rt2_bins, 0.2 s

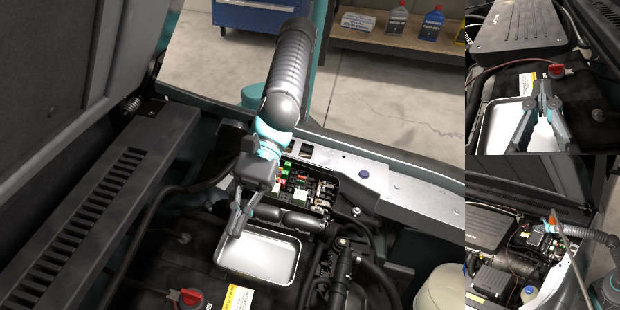R 636 -519 902, 59 -69 -41, -76 -65 0, 0. Camera 980 -692 1437, -65 32 -69, 44 90 0

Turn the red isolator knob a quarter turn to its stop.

0 139 121 124 124 126 131 255
